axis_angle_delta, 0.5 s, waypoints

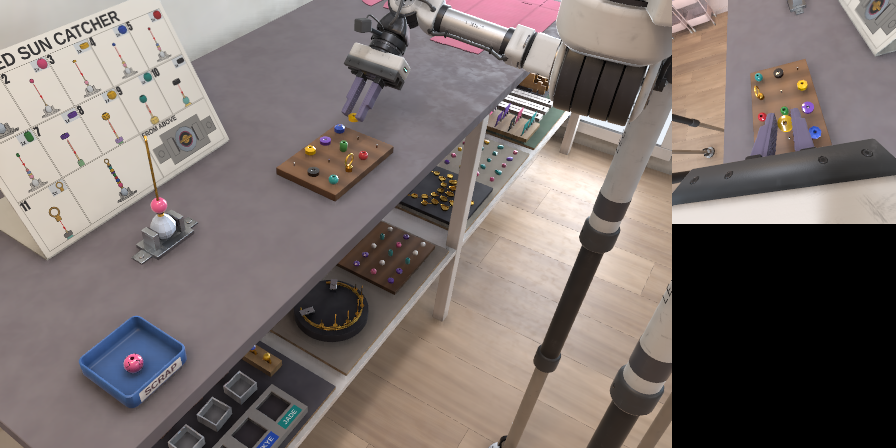R 563 -327 83, 33 66 -67, 89 -45 -1, 21. Camera 448 711 696, 10 -75 -65, -99 -16 3

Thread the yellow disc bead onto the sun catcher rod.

position: 6.4 7.8 5.5; rotation: 0.92 -0.31 0.26 0.2; gripper: 0.0
